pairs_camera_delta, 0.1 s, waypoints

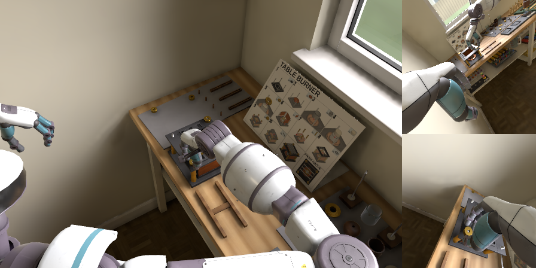R -26 90 1209, 1 66 75, -40 -68 61, 26, tips 21 35 153, 34 83 155, 8 80 153. L -519 29 1105, 1 66 75, -93 28 -23, 58, tips 21 -19 153, 30 -97 154, 6 -97 155. Base. Camera 1100, 0 -66 -75

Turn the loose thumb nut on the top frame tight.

R: position x=+0 y=-1 z=+0 rotation rx=+0.0 ry=-7.9 rz=-7.5 grip=-1 thumb thumb_x=+0 thumb_y=+0 thumb_z=+0 index index_x=+0 index_y=+0 index_z=+0 middle middle_x=+0 middle_y=-1 middle_z=+0 | L: position x=+0 y=+0 z=+0 rotation rx=+0.0 ry=-0.3 rz=-0.1 grip=-1 thumb thumb_x=+0 thumb_y=+0 thumb_z=+0 index index_x=+1 index_y=+0 index_z=+0 middle middle_x=+0 middle_y=+0 middle_z=-1 | base forward=+0 left=+0 turn_left=+0.0
